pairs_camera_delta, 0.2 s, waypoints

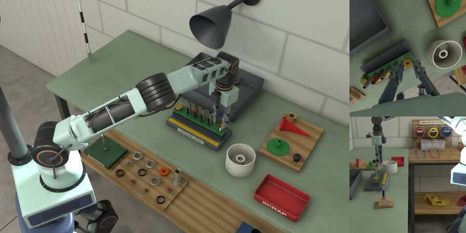R 179 16 1526, 2 70 72, 63 55 -55, 28. Base. Camera 2025, -1 -70 -71

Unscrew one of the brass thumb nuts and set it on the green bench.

position x=-14 y=+16 z=-18 rotation rx=+0.7 ry=+12.9 rz=+13.9 grip=-6 | base forward=+0 left=+0 turn_left=+0.0
